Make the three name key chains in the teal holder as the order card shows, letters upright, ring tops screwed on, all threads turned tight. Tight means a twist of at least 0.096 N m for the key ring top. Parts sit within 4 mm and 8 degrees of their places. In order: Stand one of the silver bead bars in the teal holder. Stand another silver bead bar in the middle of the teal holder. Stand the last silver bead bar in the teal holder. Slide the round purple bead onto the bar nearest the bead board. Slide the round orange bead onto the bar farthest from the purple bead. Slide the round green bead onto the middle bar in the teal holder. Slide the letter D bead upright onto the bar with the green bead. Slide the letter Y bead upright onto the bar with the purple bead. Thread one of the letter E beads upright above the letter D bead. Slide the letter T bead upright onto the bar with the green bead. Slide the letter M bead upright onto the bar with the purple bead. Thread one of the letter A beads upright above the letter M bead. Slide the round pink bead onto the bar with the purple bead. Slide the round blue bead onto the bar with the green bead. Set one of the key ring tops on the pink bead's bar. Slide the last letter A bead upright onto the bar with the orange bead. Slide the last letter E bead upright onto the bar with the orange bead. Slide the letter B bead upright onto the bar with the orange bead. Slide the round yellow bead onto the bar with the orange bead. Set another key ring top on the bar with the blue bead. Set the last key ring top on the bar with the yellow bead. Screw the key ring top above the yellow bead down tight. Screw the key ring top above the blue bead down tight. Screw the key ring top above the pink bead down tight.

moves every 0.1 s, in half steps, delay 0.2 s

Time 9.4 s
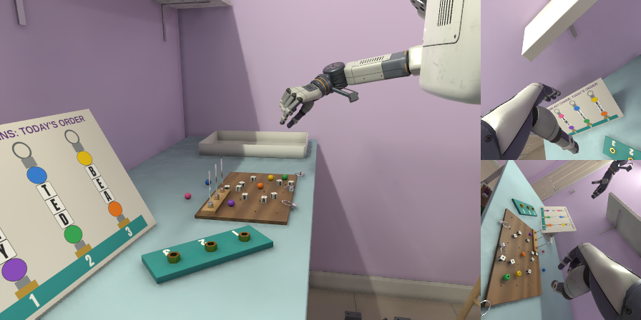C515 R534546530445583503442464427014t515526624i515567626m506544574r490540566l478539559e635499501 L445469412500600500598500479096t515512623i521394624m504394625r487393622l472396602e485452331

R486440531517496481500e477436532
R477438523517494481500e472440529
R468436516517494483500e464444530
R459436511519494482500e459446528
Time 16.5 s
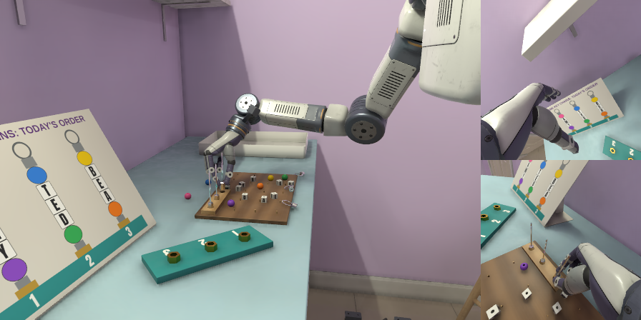C515 R485580490509594467404500474000t515535624i517557625m506544572r490540563l479539557e577539482 L445469412500600500598500479096t515512623i521394624m504394625r487393622l472396602e485452331

R509408448498490501500t501509498m500500497r500501498l500501498
R514424427497490499500t501510497i501491497m500500497r500501498e500504494
R520452408499490498500t501511497i502490497m500500497r500501498l500501498
R520480397500490500500t501512496i502489496m500500497r499501498
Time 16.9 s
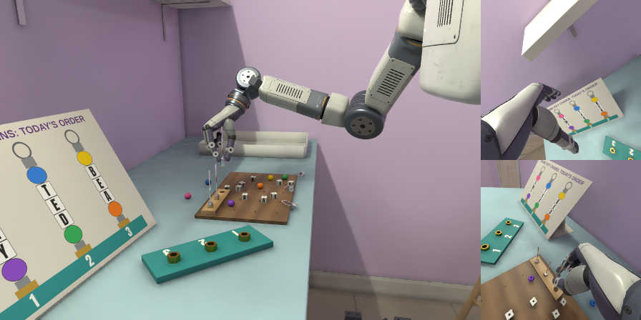C515 R486560483511594468405500468001t515534624i516557626m506544568r490540560l479540554e578536486 L445469412500600500598500479096t515512623i521394624m504394625r487393622l472396602e485452331

R523504392498490501500t501513496i502487495m500500497r499501498l500501498
R523520394497490499500t501514496m500501498
R521532394497490499500i502487495r500501498
R520542397500490500500t502512496i502489496m500501499e518530451
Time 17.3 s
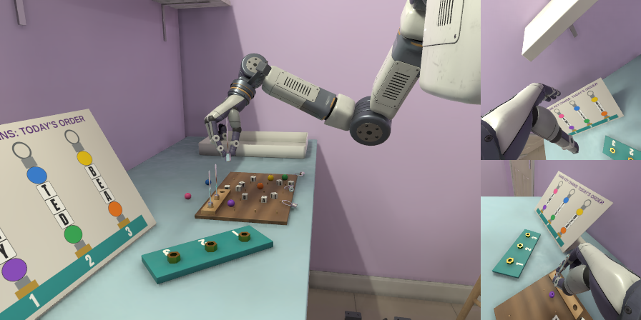C515 R491554462513594469408500462001t515535624i516556626m506544564r490542558l478541552e580541480 L445469412500600500598500479096t515512623i521394624m504394625r487393622l472396602e485452331

R520550401500490500500t501508498i501493498r500501499
R519554406500490500500t501507498i501494498m500500501r500500501
R518558415498490501500m500499502l500499501
R516558426498492501500i501492498r500500502
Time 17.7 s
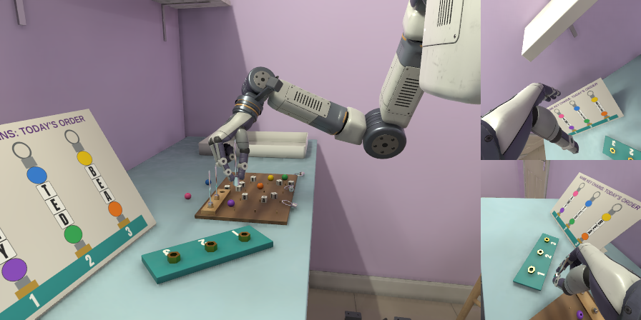C515 R496562440516594469411500455001t515535625i516557626m506545563r490543556l478542551e584547471 L445469412500600500598500479096t515512623i521394624m504394625r487393622l472396602e485452331

R513552447500494500500t501506498i501493498l501499501
R507540468500494500500t501507498i501492497m500500501r500500501l501500501
R503522486i501493497
hold
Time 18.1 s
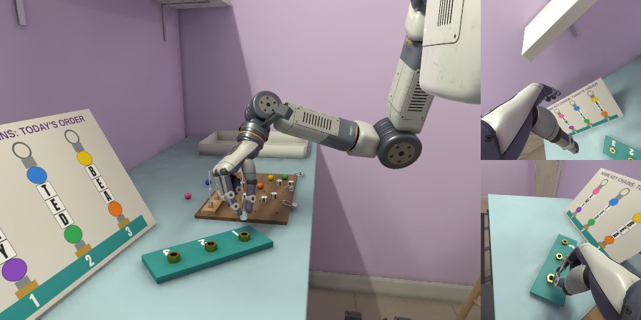C515 R499574424518594470414500449001t515534625i516557626m506544565r490542558l478541552e588550463 L445469412500600500598500479096t515512623i521394624m504394625r487393622l472396602e485452331

R500500500t501507498
R500500500
hold
hold
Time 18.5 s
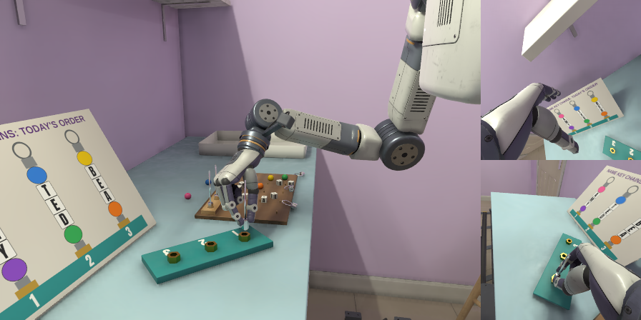C515 R500577422518594470415500448002t515534624i516557625m507545566r490542558l479541553e589550462 L445469412500600500598500479096t515512623i521394624m504394625r487393622l472396602e485452331

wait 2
R498506501500502500500
R496510501500504500500
R497514499500504500500
R497516499
R500518500498502501500
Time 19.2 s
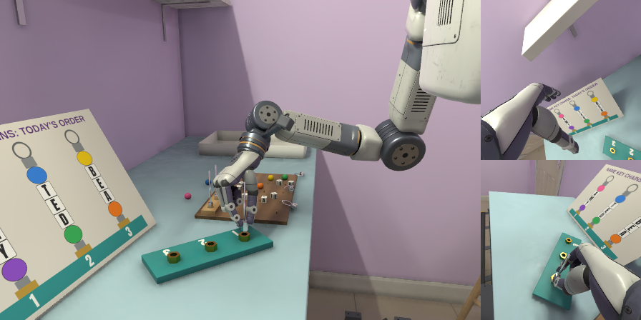C515 R499578422518594470414500449002t515534624i516557625m507545566r490542558l479541553e589551462 L445469412500600500598500479096t515512623i521394624m504394625r487393622l472396602e485452331

R500516500t501505499i501495499
R500512500t500502500i500499500
Rt500499500i500501500
R500502500t500497500i500503500
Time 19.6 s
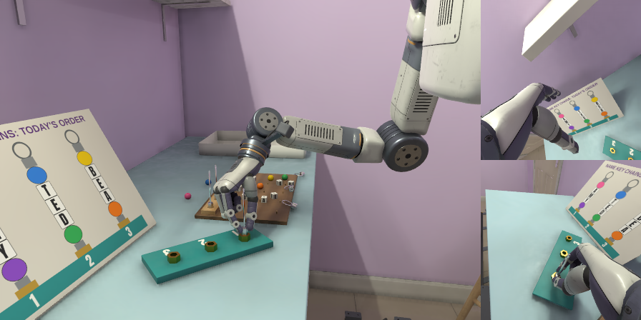C515 R499582422517593469413499451002t516534625i516557625m507545566r490542558l479541553e590551461 L445469412500600500598500479096t515512623i521394624m504394625r487393622l472396602e485452331

Rt500495499i500505499
Rt500493500i499509500m500499503r500500502l500499502
Rt500496500i499507500m500499505r500501503l500500503
Rm500501504r500498506l500499503
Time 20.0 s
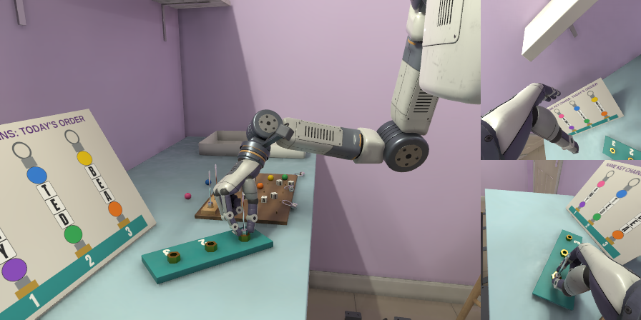C515 R499583422517593469413499451006t515531625i516560625m507545566r490542558l479541553e590551461 L445469412500600500598500479096t515512623i521394624m504394625r487393622l472396602e485452331

R499498503m500501504r500498504l500500503
R490484512500494500500m500500502r500498503
R477470525502488499500m500500502r500500502l500500502e459492517
R457464541502478499500m500500502r500500502
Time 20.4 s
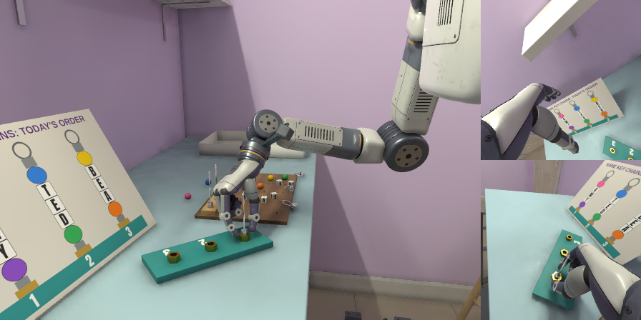C515 R499583422517593469413499451014t515527625i515567625m507545571r490541564l478540556e590551461 L445469412500600500598500479096t515512623i521394624m504394625r487393622l472396602e485452331

R443464553500470500500
R433466562500466500500l500499501
R428470566500464500500m499499501
R427472569500466500500
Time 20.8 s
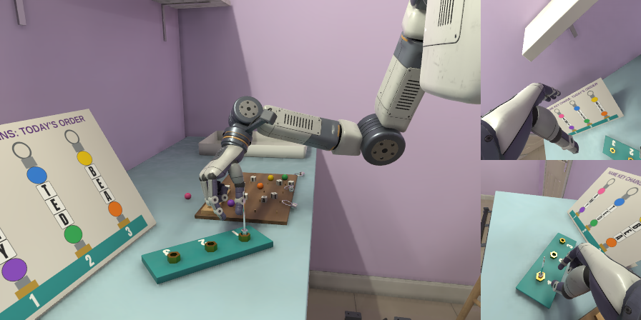C515 R491576430522594472422500438014t515527625i515567625m507544573r490540566l478540558e577547467 L445469412500600500598500479096t515512623i521394624m504394625r487393622l472396602e485452331

R430474572500466500500l501500501
R435480573502466499500
R440488575503466501500
R459500570501466502500
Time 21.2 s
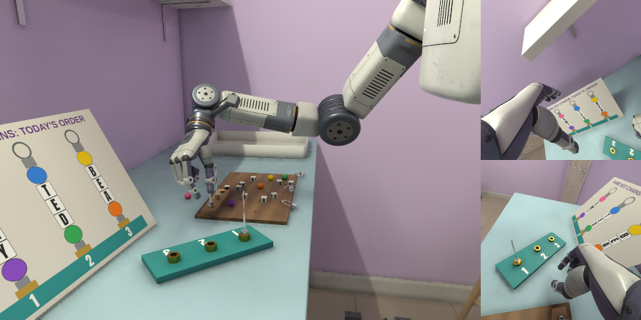C515 R476570445528594479440500420013t515527625i515567625m506543574r490540566l478539559e554536473 L445469412500600500598500479096t515512623i521394624m504394625r487393622l472396602e485452331

R483514564501464502500
R517532541503466501500
R544542520503470501500
R551538505500480500500
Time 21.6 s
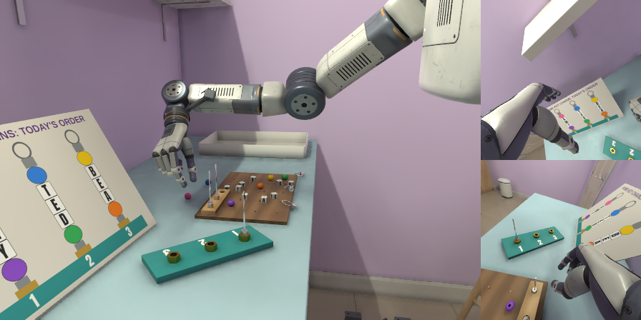C515 R467569461532594487463499407013t515527625i515567625m506543574r490540566l479539560e535520474 L445469412500600500598500479096t515512623i521394624m504394625r487393622l472396602e485452331

R542528498500490500500
R522514496
hold
hold
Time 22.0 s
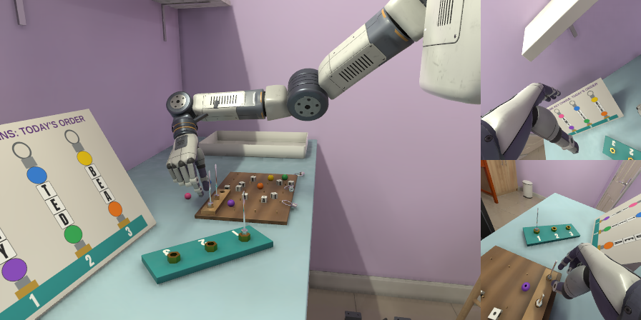C515 R476577463533594493478500402013t515527625i515567625m506543574r490540566l479539560e539523475 L445469412500600500598500479096t515512623i521394624m504394625r487393622l472396602e485452331

hold
hold
hold
hold
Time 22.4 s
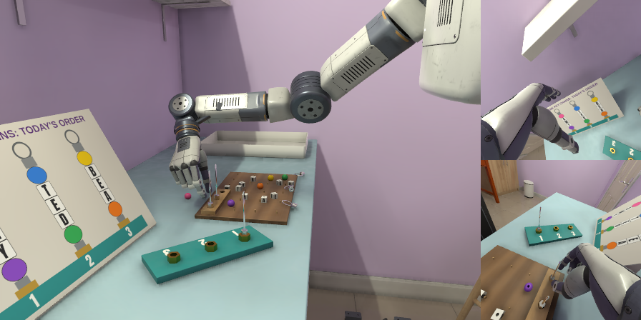C515 R477577463533594493479500402013t515527625i515567625m506543574r490540566l479539560e540524475 L445469412500600500598500479096t515512623i521394624m504394625r487393622l472396602e485452331

R504510499500494500500
R506520498500490500500
R506524498500490500500
R506524498500492500500
R508520497
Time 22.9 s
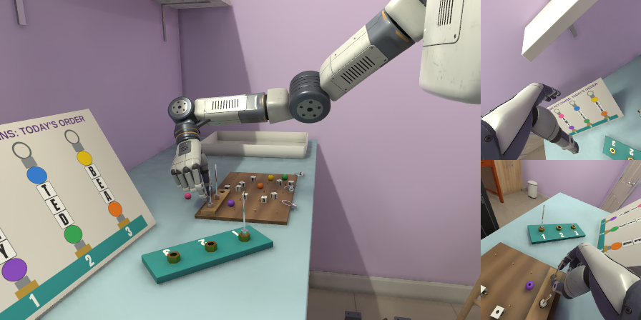C515 R477580463534594494483500401013t515527625i515567625m506543574r490540566l479539560e540524475 L445469412500600500598500479096t515512623i521394624m504394625r487393622l472396602e485452331

R506514500t500506500i500495500
R504510501
R503506501i500495500
R500504500t500505500i501494500
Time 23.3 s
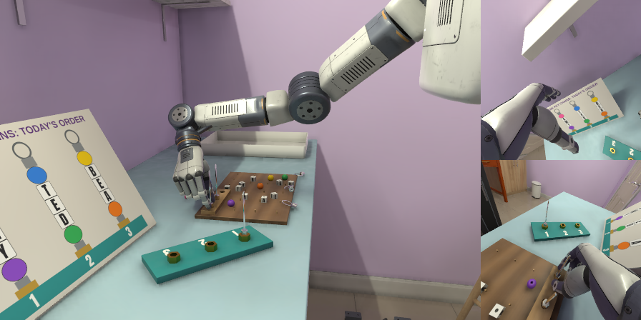C515 R479584462534594495486500401009t515530625i515565626m506543574r490540566l479539560e539524474 L445469412500600500598500479096t515512623i521394624m504394625r487393622l472396602e485452331

Rt499505500i500495500
Rt499506500i500494500
Rt499507499
R499502498t500506498i501495498l500500499
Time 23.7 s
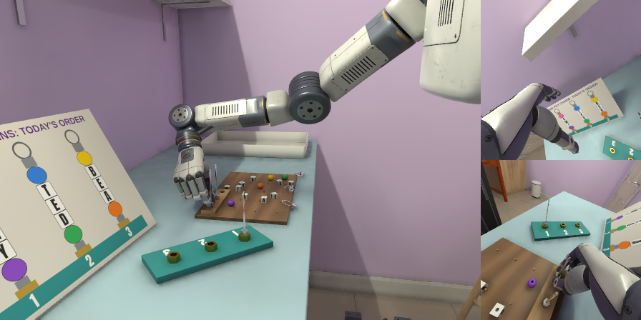C515 R479584463534594495486500401003t516533625i516559626m506543574r490540566l479539560e539524474 L445469412500600500598500479096t515512623i521394624m504394625r487393622l472396602e485452331

R499490498t500510496i502491496m501500498r500500498l500500498
R501476496500502500500t500514495i502486495m501500497r500500497l500500497
R501468485500512500500t500510497i501490497m500500497r500500497l501500497
R506470468500524500500t501506498i501494498m500500497r500500497
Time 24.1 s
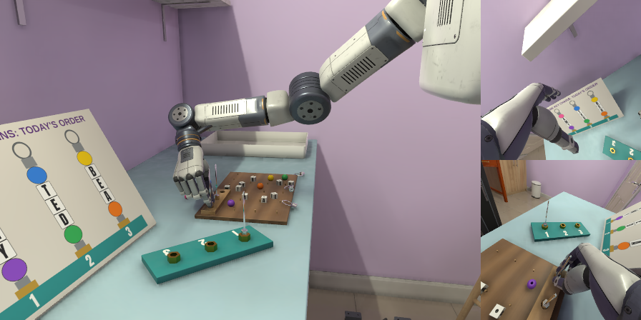C515 R479582462534594495485500401000t515535625i516557625m506543573r490540565l479539558e539524474 L445469412500600500598500479096t515512623i521394624m504394625r487393622l472396602e485452331

R507476449500532500500m500500497r500500497l501500498
R508480435498536501500m500500497r500500497l500500498
R507486425497538499500t501507498i501493498m500500497
R507490421499538498500t501509498i501492498m500500497r500501498l500501498
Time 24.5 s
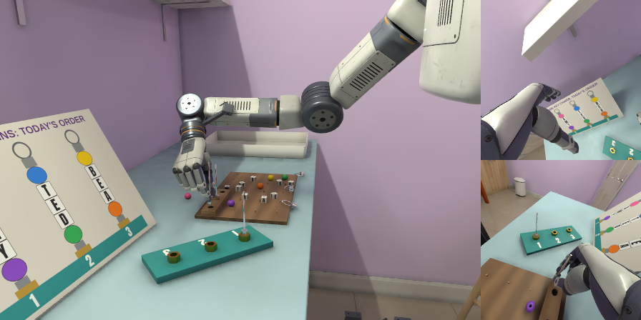C515 R480576454532594490468501405001t515535624i516558626m506543569r490540561l479539555e547530475 L445469412500600500598500479096t515512623i521394624m504394625r487393622l472396602e485452331

R508492416500538500500t501507498i501493498
R510494416498538501500m500501498
R511498417498536501500t501507498i501492497r499501499
R509502420500536500500i501494498l500501499
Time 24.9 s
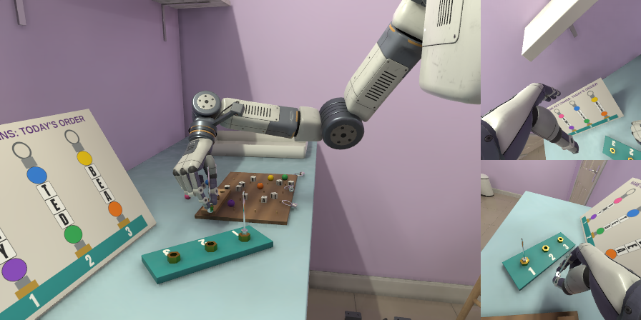C515 R481574438529594482445501416001t515535625i516558626m507544566r490541559l479540553e558539470 L445469412500600500598500479096t515512623i521394624m504394625r487393622l472396602e485452331

R508506423500536500500t501507498
R507510431500534500500t501508498i501493498e537530450
R507514449500530500500t501506498i501494498r500501499
R505516466500522500500
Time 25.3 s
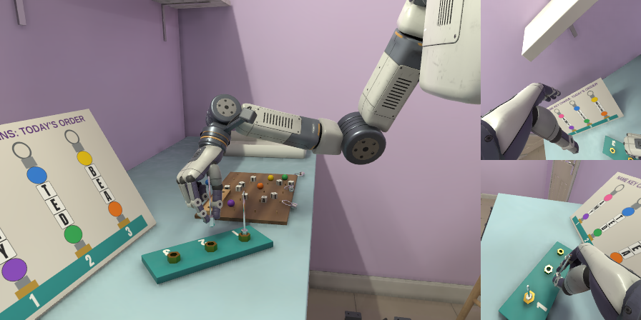C515 R483575421523594474425500434001t515535624i516558626m507545565r490542558l478541553e567547462 L445469412500600500598500479096t515512623i521394624m504394625r487393622l472396602e485452331

R503512484500512500500r500500501l500500501
Rm500500501r500500501
hold
R500500500
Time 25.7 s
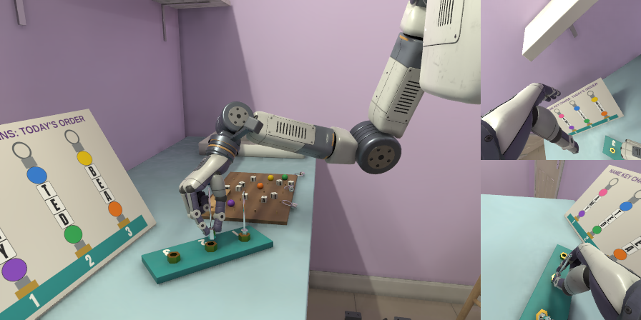C515 R484577413518594471415500448002t516535624i516557626m507545565r490542558l478541553e572550455 L445469412500600500598500479096t515512623i521394624m504394625r487393622l472396602e485452331

hold
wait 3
R497506499501502502500
R495510498
R497514497
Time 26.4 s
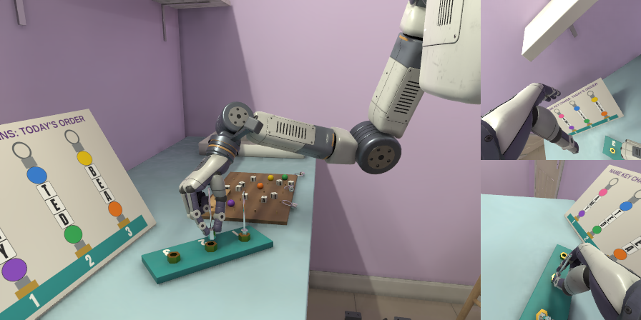C515 R483577413518594471415500448002t516535624i516558626m507545566r490542559l478541553e573550455 L445469412500600500598500479096t515512623i521394624m504394625r487393622l472396602e485452331

R497514499500502500500
R500516500
R500516500t501505499i501495498
R500512500t500502500i500498500
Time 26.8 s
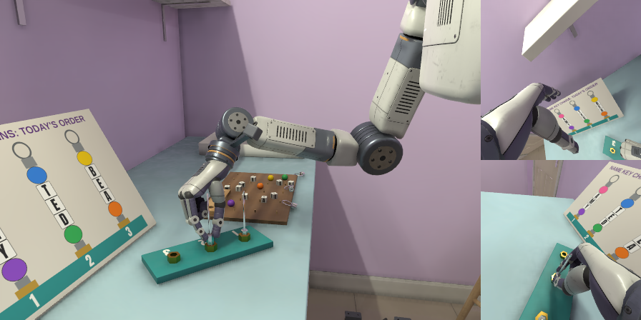C515 R483581412517594471414500449002t516535624i516558626m507545566r490542559l478541553e573551454 L445469412500600500598500479096t515512623i521394624m504394625r487393622l472396602e485452331

Rt500499500i500501500
Rt500497500i500503500
Rt500495500i499505500
Rt500492500i499509500m500500502r500500502l500499502
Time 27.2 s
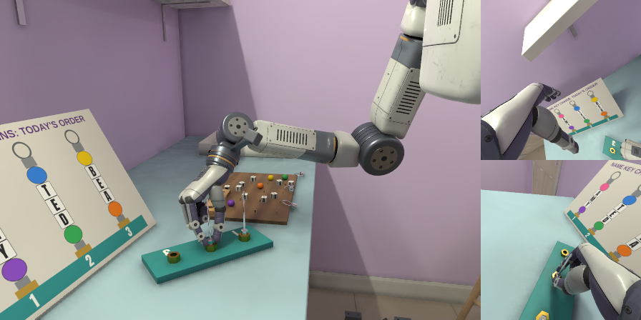C515 R483583412517594471414500449003t516533625i516559626m507545566r490542559l478541553e574551454 L445469412500600500598500479096t515512623i521394624m504394625r487393622l472396602e485452331

Rt499495500i499507500r500500503l500499504
Ri500504500m500498505r500501503l500500503
R499498503t500501500i500501500m500499505r500500502l500500502
R488486519i500499500m500499504r500500502l500500502
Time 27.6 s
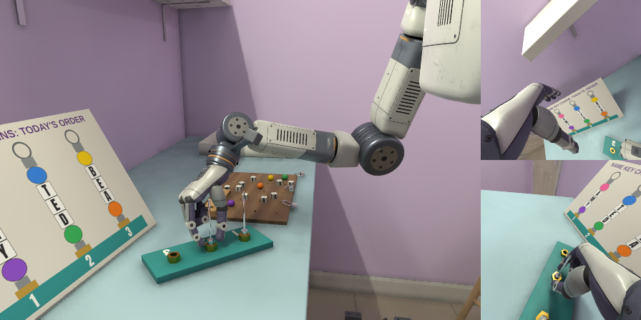C515 R483583412517594471414500449014t515527625i515566626m507545568r490542561l478540555e574551454 L445469412500600500598500479096t515512623i521394624m504394625r487393622l472396602e485452331

R476472540
R467460563500504500500m500500502r500500502
R463454579500506500500r500499501l501499501
R464454589500506500500r500499501
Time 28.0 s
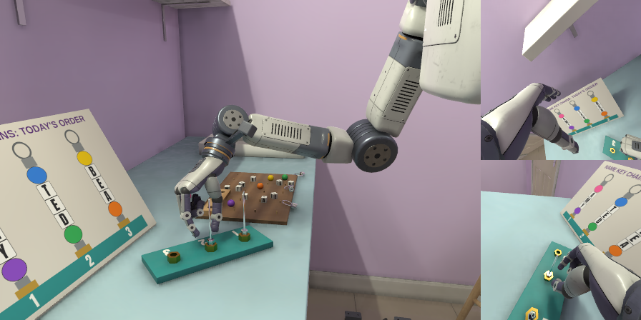C515 R479578418517594471414500450012t515527625i515566626m507543573r490542564l478540558e571550456 L445469412500600500598500479096t515512623i521394624m504394625r487393622l472396602e485452331

R469456596500506500500r500499501
R473460601500506500500
R477464602500508500500r500499501
R483470606500508500500
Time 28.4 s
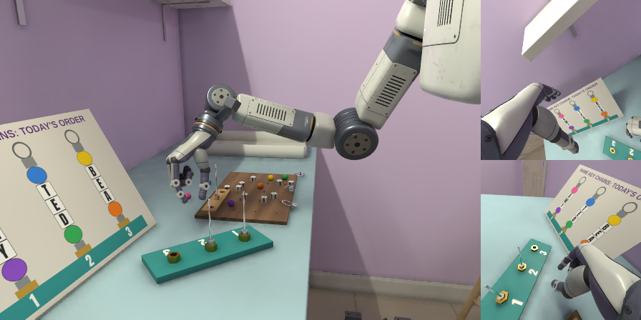C515 R472569438515594470411500454012t515527625i515566626m507543574r490541565l478539559e565545465 L445469412500600500598500479096t515512623i521394624m504394625r487393622l472396602e485452331

R492478607500508500500
R499488609500508500500e498476535
R508498610500508500500e503480533
R520514603500508500500
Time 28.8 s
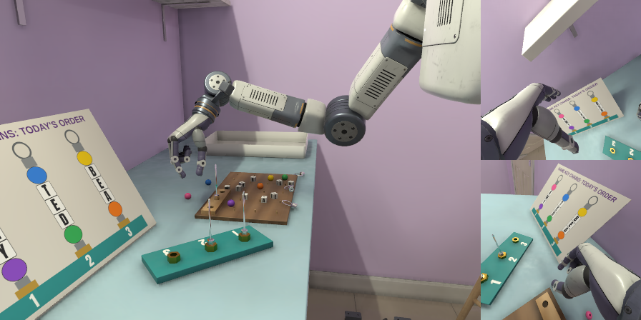C515 R469563460513594469409499459012t515527625i515566626m507543574r490540566l479539559e562538475 L445469412500600500598500479096t515512623i521394624m504394625r487393622l472396602e485452331

R532530595500510500500
R545550558499510498500
R551564518501510497500
R539556486502508499500
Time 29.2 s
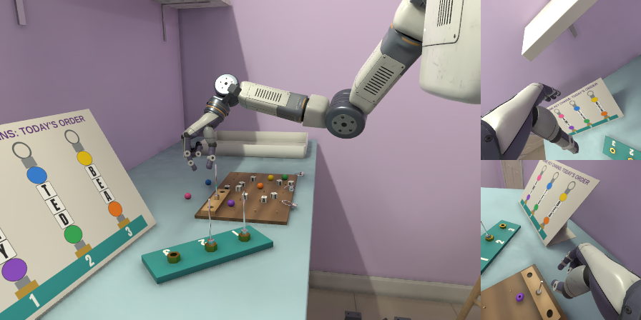C515 R474567482511594467406499465012t515527625i515566626m507543574r490540566l479539559e565535482 L445469412500600500598500479096t515512623i521394624m504394625r487393622l472396602e485452331

R523536470
R509518478
hold
hold
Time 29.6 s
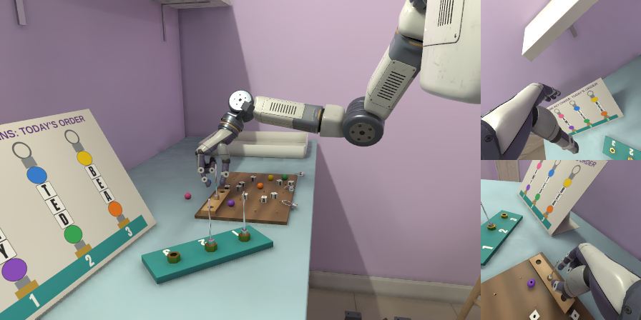C515 R481577479510594467405500469012t515527625i515566626m507543574r490540566l479539559e575540480 L445469412500600500598500479096t515512623i521394624m504394625r487393622l472396602e485452331

hold
hold
hold
hold
hold
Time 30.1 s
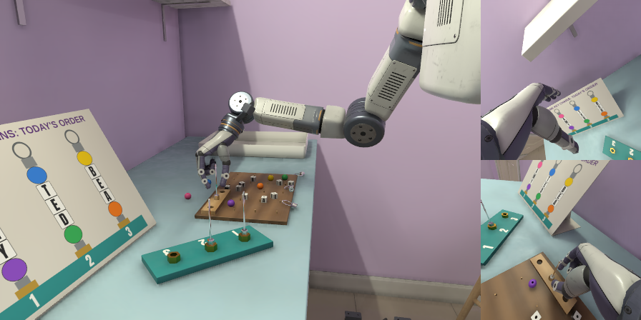C515 R481578479511594467405500469012t515527625i515566626m507543574r490540566l479539559e575540479 L445469412500600500598500479096t515512623i521394624m504394625r487393622l472396602e485452331

R503510497500498500500
R504518492
R505524490498498501500
R504522492498498501500
R502518495500498500500
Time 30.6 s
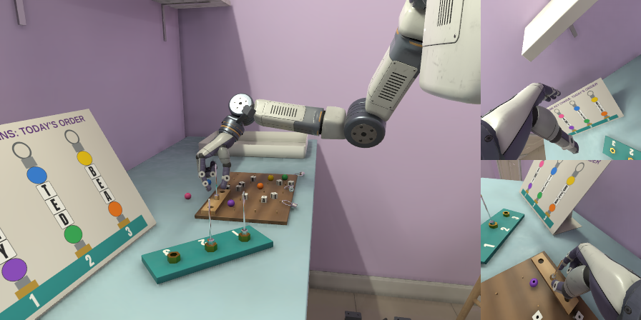C515 R482579478511594468405500469012t515527625i515566626m507543574r490540566l479539559e576541479 L445469412500600500598500479096t515512623i521394624m504394625r487393622l472396602e485452331

R501514496t500506500i500494500
R501510497
R502506499t500506500i501494500
Rt500506500i501494500
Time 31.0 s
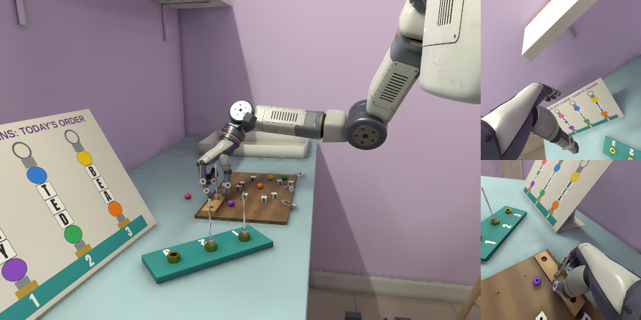C515 R482583476511594467405500467011t515529625i515565626m507543574r490540566l479539559e576542477 L445469412500600500598500479096t515512623i521394624m504394625r487393622l472396602e485452331

Rt500506500i501494500
Rt500506499i500498499
Ri501495498
R500502500t500510496i501490496m500500498r500500498l500500499
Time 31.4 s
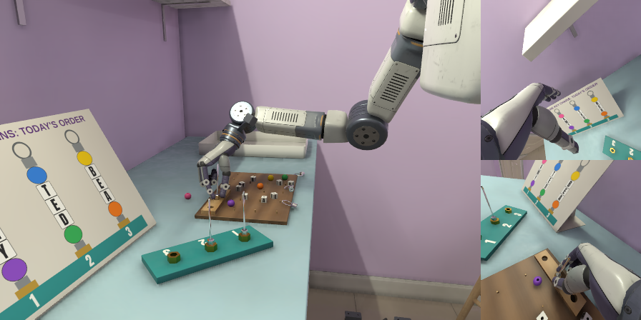C515 R482584476511594467405500467002t516534625i516559626m507543574r490540566l479539559e576542477 L445469412500600500598500479096t515512623i521394624m504394625r487393622l472396602e485452331

R500490500t500513495i502485495m500500497r500500497l501500497
R499476496t500514495m500500497r500500497
R495468481500498500500t501509497i502490497m500500497r500500497l501501497
R491466458500494500500t500506498i501493498m500500497r500500497
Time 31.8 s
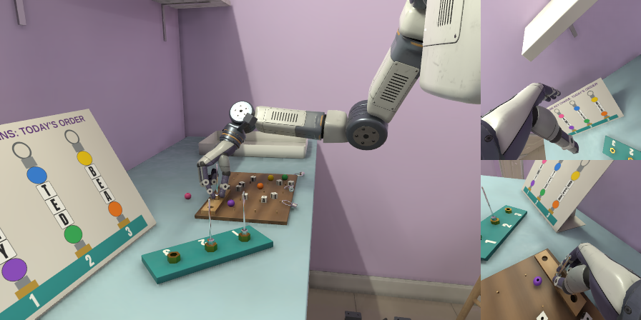C515 R482583476511594467405500467000t515536624i516558626m507543573r490540564l479539558e576542477 L445469412500600500598500479096t515512623i521394624m504394625r487393622l472396602e485452331

R486470431500492500500t501506498m500500497r500500497l500500498
R481476411500492500500m500500497r500501498l500500498
R477482400500492500500m500500497r500501498
R478486397498492501500
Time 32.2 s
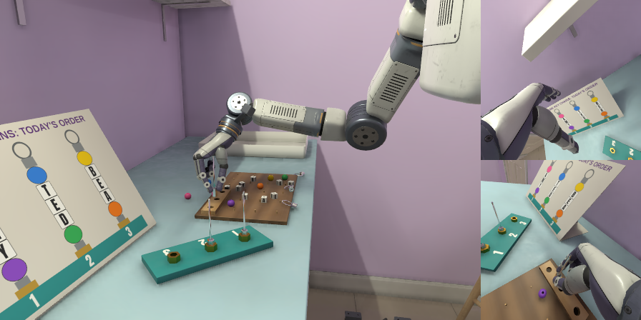C515 R481577468512594468407500464001t515535624i516558626m507544569r490540561l479540555e575542476 L445469412500600500598500479096t515512623i521394624m504394625r487393622l472396602e485452331

R479490395498492501500e473516455
R477492396500494500500e472514451
R477494396500494500500e470510451
R477498396500492500500
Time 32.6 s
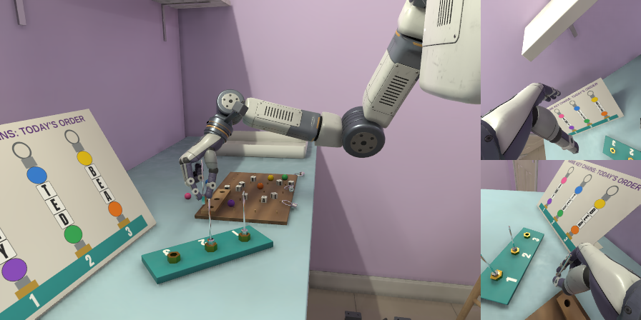C515 R476574446514594468409500459001t515535624i516558626m507544566r490541559l479540553e570545468 L445469412500600500598500479096t515512623i521394624m504394625r487393622l472396602e485452331

R479502395500492500500
R478502397500492500500e467498474 L500500500
R480508403498492501500e466490493
R482512415498494501500t501508498m500501500r500501500e466482506
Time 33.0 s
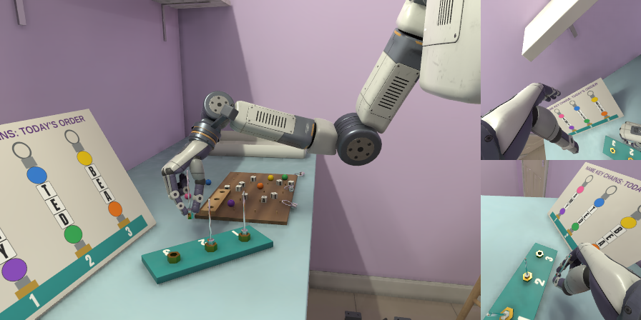C515 R471573423516594470411500454001t515535624i516558626m507544566r490541559l479540553e563547458 L445469412500600500598500479096t515512623i521394624m504394625r487393622l472396602e485452331

R486518437500496500500t501509497i502491497m500501499r500501499l500501499e473484508
R492520460500496500500t501510497i502490497m500501498e483492500
R498512482t501511497i502489496r499501498l500501499
R498502494t501510497i501490496m500500498l500501499
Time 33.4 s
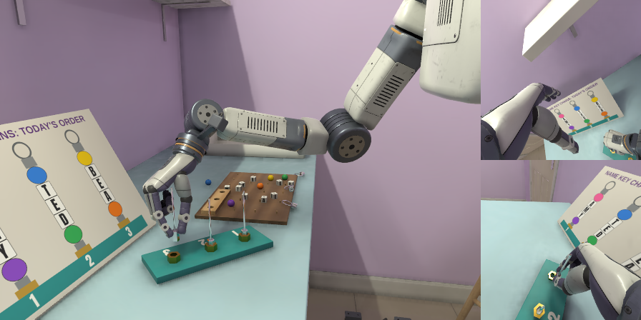C515 R467575405518594470414500449001t515535624i516558626m507544566r490542559l479541553e556543458 L445469412500600500598500479096t515512623i521394624m504394625r487393622l472396602e485452331

Rt501506499i501493498m500500499l500500499
Rt501507498m500500501l501500500
Rr500500501l501499501
hold
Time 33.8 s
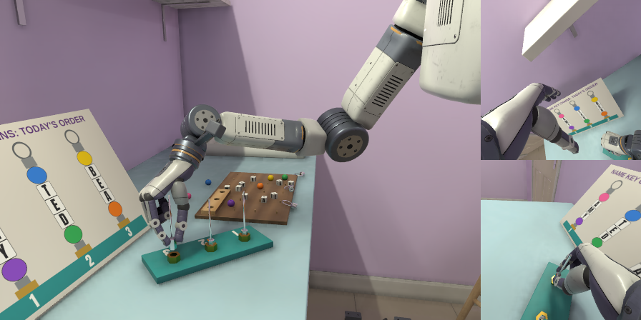C515 R467577402518594470414500448001t515535624i516557626m507545564r490543557l478542552e555543457 L445469412500600500598500479096t515512623i521394624m504394625r487393622l472396602e485452331

hold
hold
R501506502501502502500
R503512501501504502500
R502514499m500499501r500500501l500500501
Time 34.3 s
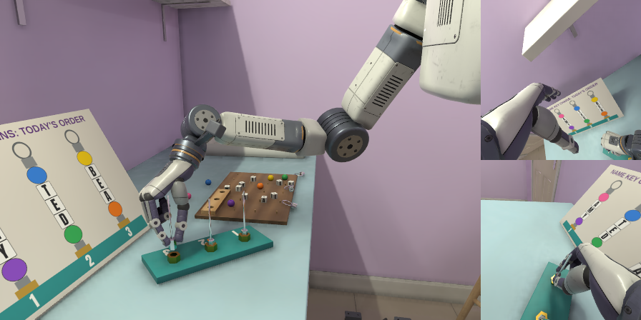C515 R467577402518594470414500448001t516535624i516558626m507545565r490542558l479541553e555543457 L445469412500600500598500479096t515512623i521394624m504394625r487393622l472396602e485452331

R500516500
R500518500
R500518500t501505499i500494498
R500512500t500502500i500498500
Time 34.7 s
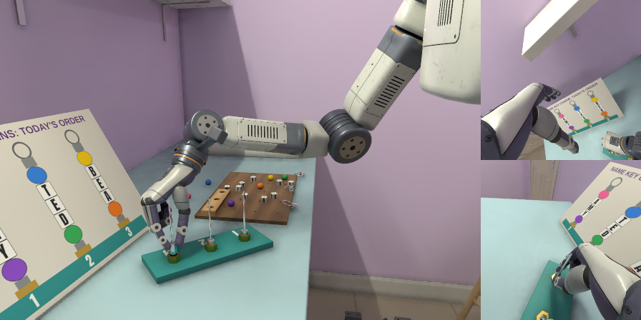C515 R467580403517594470413499450001t516535624i516558626m507544566r490542559l478541553e556544457 L445469412500600500598500479096t515512623i521394624m504394625r487393622l472396602e485452331

Rt500499500i500501500
Rt500497500i500503500
Rt500495499i500505499
Rt500491499i499509499m500500502r500500502l500500502
